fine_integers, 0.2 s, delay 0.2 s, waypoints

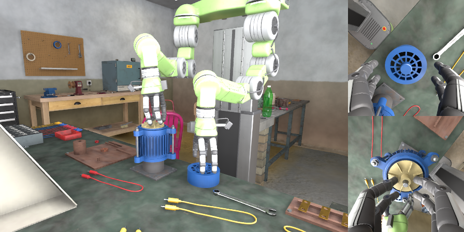R 515 12 195, -7 12 -99, -86 -50 0, 32, tips 19 -24 147, 18 24 147, -18 24 147, -18 -24 147. L 465 183 70, 0 0 -100, 71 71 0, 121, tips 18 68 146, 18 -68 146, -18 -68 147, -18 68 147. Base. Camera 1076 573 356, -75 -64 -18, -65 76 1
51509,1233,19508,-26593,15296,1853,3193,1863,-2417,14687,1842,2377,14663,-1842,2390,14665,-1842,-2359,14657,46523,18293,7030,-11998,-29023,49,12066,1838,6838,14635,1842,-6828,14647,-1842,-6768,14713,-1842,6768,14691,0,0,0

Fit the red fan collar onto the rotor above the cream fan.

52161,474,21508,-26587,15298,1853,3167,1862,-2460,14642,1842,2460,14651,-1842,2406,14703,-1842,-2461,14692,46523,18293,5530,-12062,-29051,34,12023,1897,6835,14684,1842,-6803,14708,-1842,-6805,14702,-1842,6858,14587,-63,-29,-3
